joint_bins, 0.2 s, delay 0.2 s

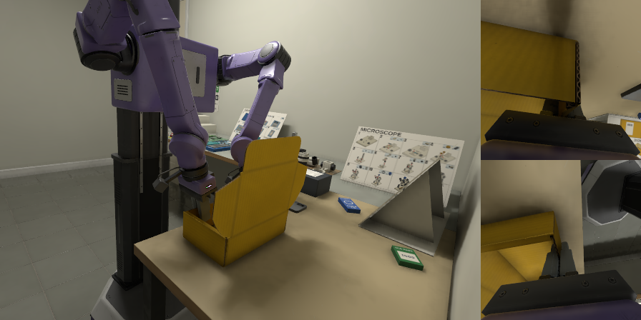R joints 119 11 14 114 -24 -6 -61, 404 -145 793, 2 26 -96, -100 10 0, 7. L joints 103 -6 31 97 -120 -47 142, 502 15 779, 54 -6 -84, 11 99 0, 14. Torso joints 783. Base. Camera 829 -576 1106, -58 78 -25, 78 61 9

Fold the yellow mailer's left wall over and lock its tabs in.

128 128 128 128 128 128 128 0 128 129 128 129 126 127 131 18 128 128 128 128
